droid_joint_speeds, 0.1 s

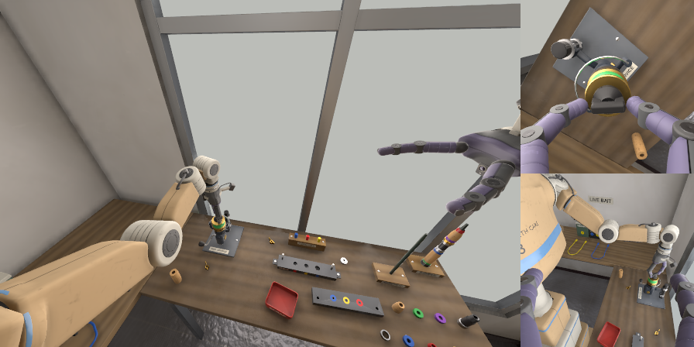R joints 94 48 -58 80 -84 61 135, 375 -174 580, -23 92 -31, 97 24 -1, 126, tips 0 -74 146, 0 74 147. L joints 50 2 8 51 -24 -102 58, 530 293 188, -1 0 -100, -76 -65 1, 39, tips 0 28 146, 0 -27 147. Torso joints 653. Base. Camera 103 18 739, 79 18 -58, 22 -98 0

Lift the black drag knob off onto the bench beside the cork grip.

[0.00, 0.00, 0.00, 0.00, 0.00, 0.00, 0.00, 0.00, 0.000, 0.000, 0.000, 0.000, 0.000, 0.000, 0.00, 0.00, 0.00, 0.00, 0.00, 0.00, 0.00, 0.78, 0.000, -0.020, 0.000, 0.000, 0.035, 0.000, 0.000, 0.000, 0.000, 0.00]
